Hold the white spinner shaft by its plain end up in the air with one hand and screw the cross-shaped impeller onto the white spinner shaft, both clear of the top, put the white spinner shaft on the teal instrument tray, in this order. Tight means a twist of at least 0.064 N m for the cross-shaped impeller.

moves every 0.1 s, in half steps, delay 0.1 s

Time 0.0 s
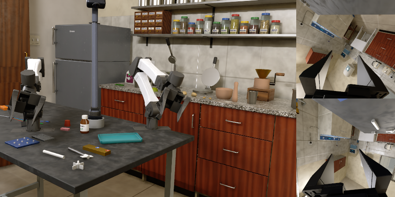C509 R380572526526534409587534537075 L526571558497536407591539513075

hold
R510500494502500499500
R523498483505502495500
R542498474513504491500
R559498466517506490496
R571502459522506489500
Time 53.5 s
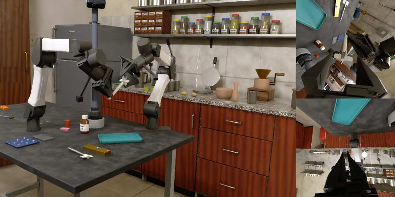C509 R463549564561560552426519564011 L474536578427553457484426435070

L502504501550432567500
L500504500551434565500
L502502499551432565500
L502502499551432565500
L501502498550432567500
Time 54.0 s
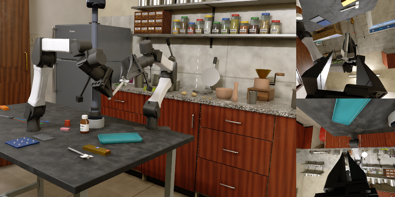C509 R463549564561560552426519564011 L474536579433536435559472424070

L499502498550432567500
L499500498551432565500
L501500498551432564494
L501500498550436561500
L501498498544444553460
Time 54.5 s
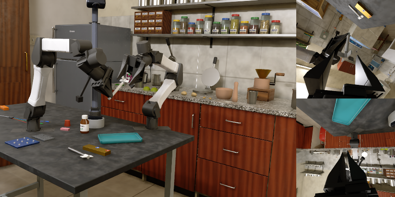C509 R463549564561560552426519564011 L474536578457537418587541473064

L501494498526462534460
L500494500510484515468
hold
hold
hold
L500496500484520483500
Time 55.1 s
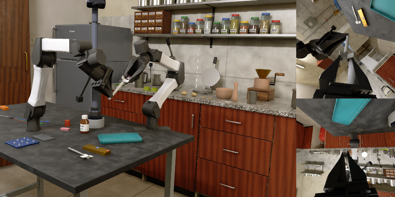C509 R463549564561560552426519564011 L474537578467542416580560498025

L499496502465544461500
L499500502453560444500
L498502499449566436500
L500500500448570432500
L502498501448570432500
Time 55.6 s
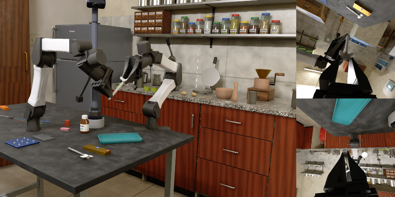C509 R462549564561560552426519564011 L474537578448535422585519451025

L502494501447570434500
L502492501445570433500
L501492498447568434500
L499492498447570434500
L497490495447570434500
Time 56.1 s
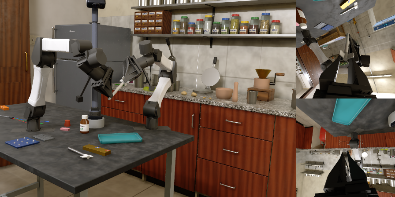C509 R463549564561560552426519564011 L474538579429543444535451420025

L497490495447570436500
L497488495450566441500
L497488495458556449540
L495488495471536469540
L495490495487516488534
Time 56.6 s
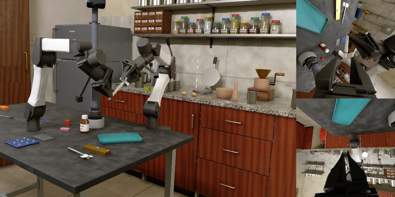C509 R462549564561560552426519565011 L474537578431562462463425446048

L496494499
hold
hold
L499498504515480523500
L499498504531456546500
L497504503543440561500
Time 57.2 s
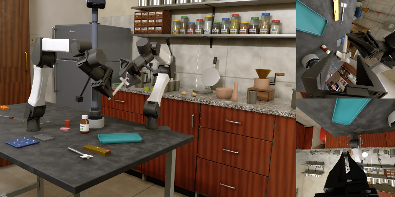C509 R462549564561560552426519565011 L474536578430560461465424446070

L501506502548434567500
L502504501550432567500
L500504500552432568500
L501502498550432567500
L502504501550430567500
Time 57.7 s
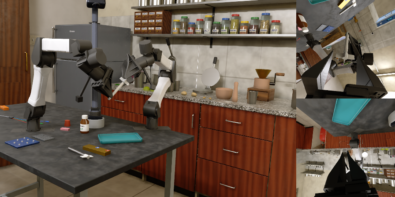C509 R462549564561560552426519565011 L474536579429539441541455421070

L500502500552430570500
L499502498552432568500
L499500496554428568500
L499500496555430567500
L499498496555430567500
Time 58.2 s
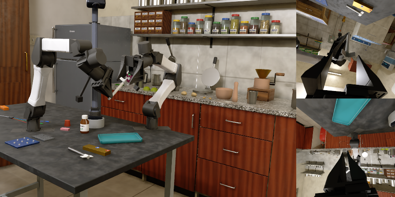C509 R462549564561560552426519565011 L474536579450534420586525456070

L501496496554428568500
L501494498552428570500
L500494500552428568494
L500494500549432563500
L499496498543442555460
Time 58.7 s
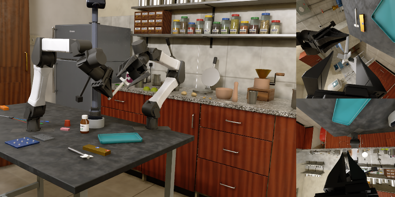C509 R462549564561560552426519565011 L474537578475550417560575527064

L501496498527462536460
L500496500512484516468
hold
hold
hold
L499498502484522481500
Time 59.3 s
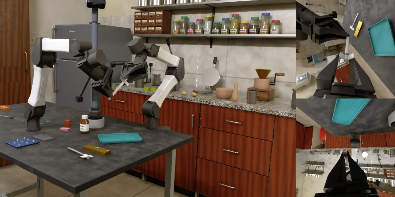C509 R462549564561560552426519565011 L474536578483560422529579555033

L501498502467544460500
L499502502454562442500
L500502500449566436500
L502502501446568432500
L502500501444570431500
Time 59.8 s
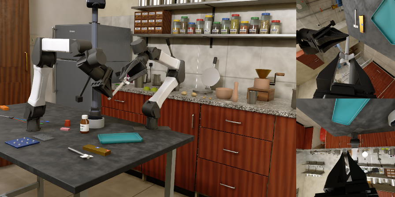C509 R462549564561560552426518565011 L474536578472547416568572517032

L502498501444570431500
L502496499444570431500
L502494499442570431500
L503494497446570432500
L501494496444572431500
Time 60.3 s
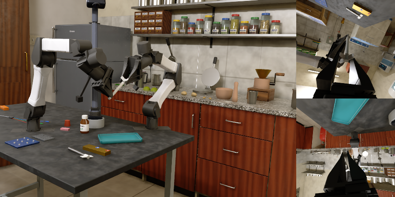C509 R463549564561559553427518565011 L474537579446535424584514448032

L499490496445572433500
L497488495445570435500
L497486495445572435500
L495486497445572435500
L493486496447572436500
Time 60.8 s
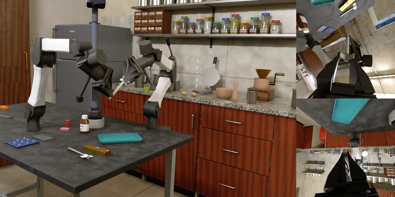C509 R463549564561559553426519565011 L475538579429545445528447420032

L493488494452566441500
L491488494458560449538
L491490495471540469500
L490492497487518488500
hold
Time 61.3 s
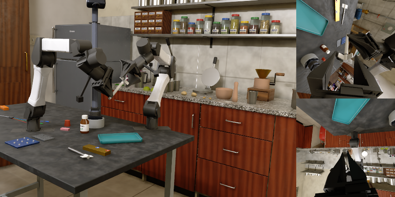C509 R463548564561559553426519564011 L475537578432562461461424448067

hold
hold
L498496499514478525500
L500496500532456550500
L500502500544438566500
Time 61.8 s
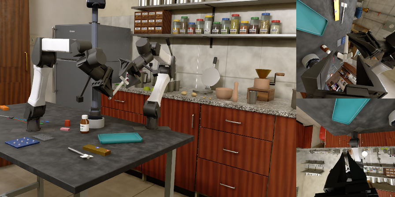C509 R463548564561559553426519564011 L474536578431560460465424445070

L502504501550432567500
L501504502553430570500
L500504500553430570500
L500504500553428570500
L500502500553428570500
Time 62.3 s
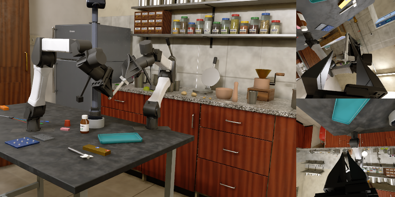C509 R463548564561559553426519564011 L474536578430538440544457421070

L501502498553428570500
L499500498555426573500
L501500498555426571500
L501498498555426571500
L501496496556426569500
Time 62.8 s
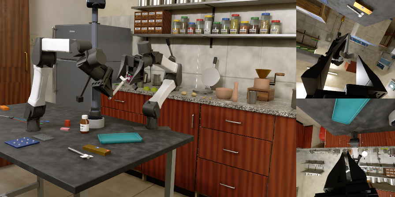C509 R463548564561559553426519564011 L474537578452535419587531462070

L499492498555426571500
L499492498555426571500
L501494498553426570494
L501496498551430565500
L500498500545440558460
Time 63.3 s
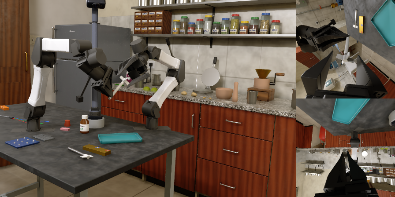C509 R463548564561559553426519564011 L474536578478553418552577536066

L500498500529462539460
L499496502512482518468
hold
hold
hold
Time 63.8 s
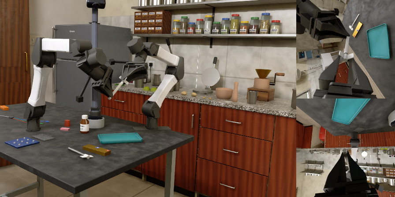C509 R463549564561559553426520564011 L474536577485563424517577561026

L497498505484524481500
L497500505468548458500
L497504505454566440500
L495506505448572432500
L497504503443576427500
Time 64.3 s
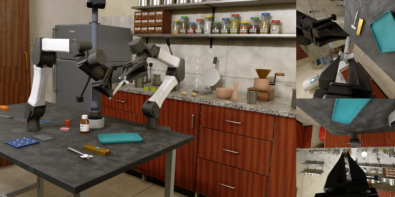C509 R463549564561559553426520564011 L474536578479554418548579539026

L498502501443574427500
L499500502443574429500
L501500502443574429500
L502498501443574429500
L502498499445574427500
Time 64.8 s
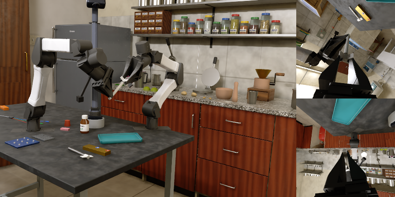C509 R463549564561560553425520564011 L474537579454536419587534465026

L503496497445572429500
L502492499442574431500
L501490496442574431500
L501488496442574431500
L501486498442574432500
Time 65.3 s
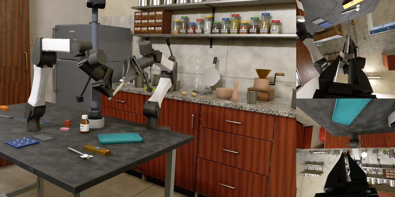C509 R463549564561560552426520564011 L474538579431541440546461420026

L499486498444574433500
L497484495446568438500
L497484495453560446540
L497486495468540466540
L495488497485518488532
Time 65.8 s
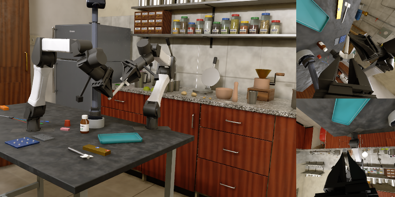C509 R463549564561560552426519565011 L475538579431561461467425442038

hold
hold
hold
L498494499515478523500
L498494501531456548500
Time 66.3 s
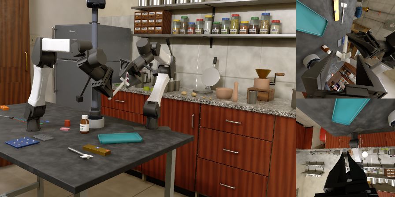C509 R463549564561560552426519565011 L474537578431562462460424449070

L498500501543440563500
L499504504548434567500
L501504502550432567500
L502504499550432567500
L501504498552432568500
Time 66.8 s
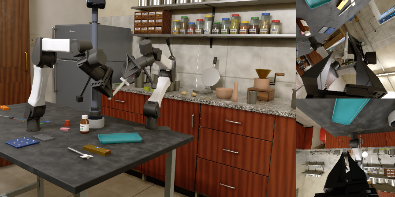C509 R463549564561560552426519565011 L474536579428540443534449421070

L498502499552432568500
L498502499552430570500
L500502500552430568500
L501502498554428568500
L501500498556428567500
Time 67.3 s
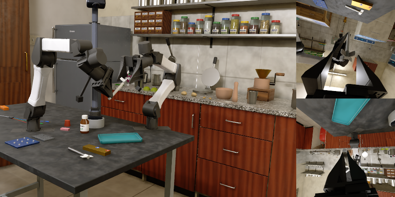C509 R463549564561560552426519565011 L474536579447533422585518450070

L501498496555428567500
L501494496552428568500
L501494496552428568500
L501496498552430568494
L501496498549434565500
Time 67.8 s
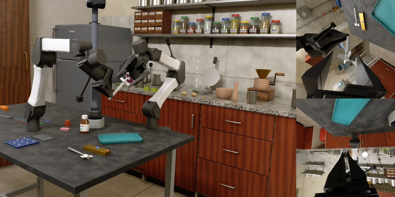C509 R463549564561560552426519565011 L474536578474548416566572521069

L499496502543442557460
L499494502527462536460
L499496502512484516469
hold
hold
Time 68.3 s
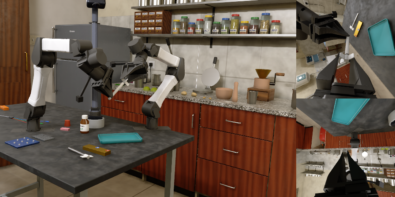C509 R463549564561560552426519565011 L474536578483561422528579555033

hold
L498496501484522481500
L499496502467544460500
L498500501453562444500
L500500500447568436500
L500500500444570431500
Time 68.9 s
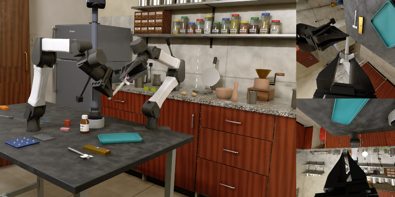C509 R463549564561559553426518565011 L474536578474549417562575525032

L502498501444570431500
L502496499442570431500
L502496499443570429500
L503496497443572429500
L503494497444572431500
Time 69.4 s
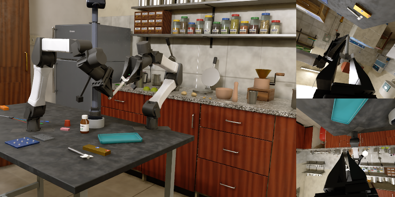C509 R463548564561558553427518566011 L474537579449536422586522454032

L501492496444572433500
L501492496444572433500
L499490496445572433500
L497490495445572433500
L495488495445572433500
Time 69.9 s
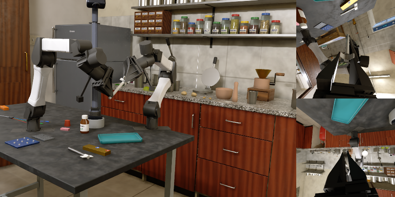C509 R463548564562558553426518565011 L475538579430543443536452420032

L495488497447570436500
L493488496450568441500
L491488495458560449538
L490488497473540470500
hold
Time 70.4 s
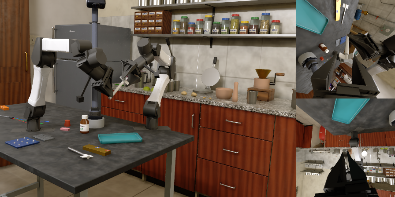C509 R463548564562558553426520564011 L475537578432562461463425446058

R500498500 L494494500
hold
hold
L495494503516480525500
L495496503532456550500
L494502500544438566500
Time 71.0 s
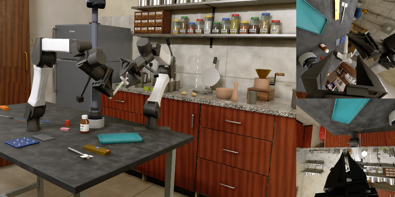C509 R463548564562558553426520564011 L474536578429558459472424441070

L498504501552430570500
L500502500553428572500
L500502500555426573500
L500502500557426573500
L500502500555428573500
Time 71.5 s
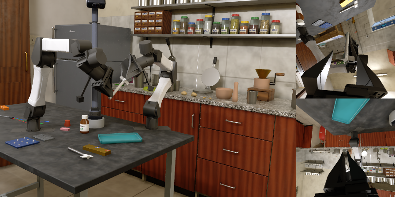C509 R463548564562558553426520564011 L474536579432537437554466423070

L502506501555426571500
L503510503558426569500
L502502499557424571500
L501500496557424571500
L499494496557422573500
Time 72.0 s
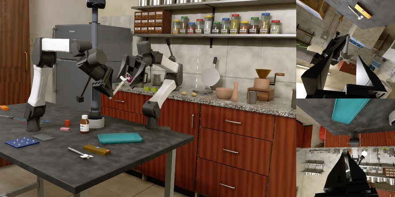C509 R463548564562558553426520564011 L474537579456537418587541472070

L499492498557424573500
L499494498557424573500
L500496500557424573494
L498496501552428568500
L497496503548438561460
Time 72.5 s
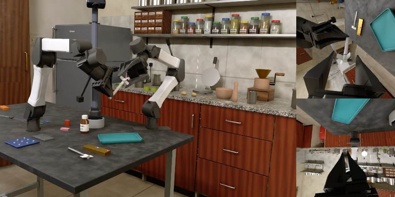C509 R463548564562558553426520564011 L474536578481557420540579547064

L498496501531462539460
L498496501514484518468
hold
hold
hold
L503498503483522479500
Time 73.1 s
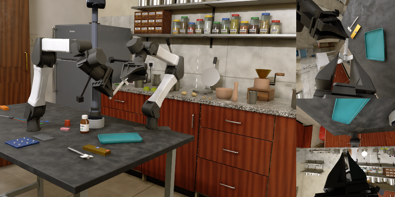C509 R463548564562558553426520564011 L473536578484566426509575565036

L506498502464544455500
L504502501451562437500
L502502501444570431500
L502498501441574428500
L502496499439574426500
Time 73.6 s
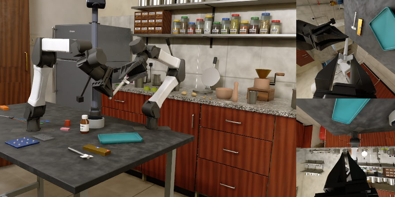C509 R463548564561559553426520564011 L474536579476552418557576531036

L502492499439574428500
L501492498436574429500
L502494494438576429500
L500494494441578428500
L499490498440578430500
